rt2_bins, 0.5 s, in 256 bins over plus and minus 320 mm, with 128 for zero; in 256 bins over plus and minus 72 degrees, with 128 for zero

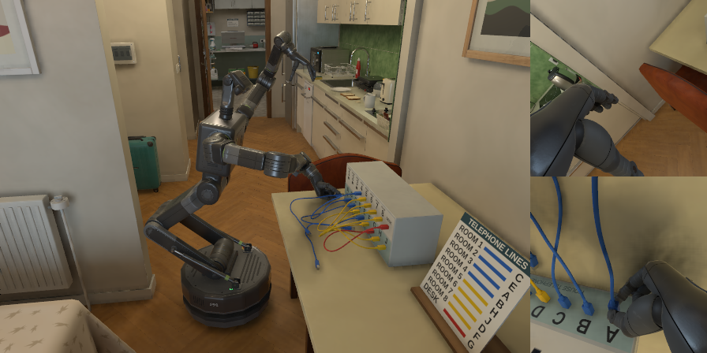R 594 -196 846, 90 -43 -3, -4 -1 -100, 0, tips 15 37 124, 16 58 125, 7 45 62, -10 43 56, -22 41 51. L 400 300 1266, 0 0 -100, -100 0 0, 96, tips 15 12 123, 21 -106 124, 4 -106 125, -13 -107 122, -28 -104 102. Base. Camera 511 -1633 1557, -15 90 -40, 99 15 -2

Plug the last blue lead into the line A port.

0 128 127 128 128 128 128 254 128 128 128 128 128 128 128 128 128 128 128 128 128 128 128 128 128 128 128 128 128 0 128 128 128 128 128 128 128 128 128 128 128 128 128 128 128 128 128 128
